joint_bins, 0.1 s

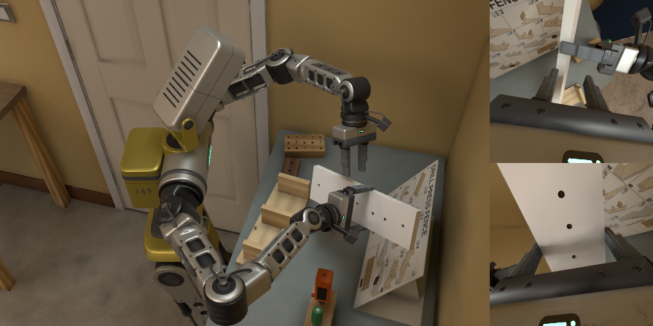R joints 116 62 -116 122 -138 26 133, 528 -146 346, 78 51 -37, -11 -48 -87, 102. L joints 115 6 -89 59 -56 81 3, 499 -81 425, 3 -46 -89, -80 -54 26, 44. Torso joints 470. Base. Camera 302 -1019 1445, -6 69 -73, 100 4 -5

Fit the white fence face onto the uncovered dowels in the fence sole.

127 132 130 128 122 125 124 212 128 128 128 128 128 128 128 103 128 128 128 128
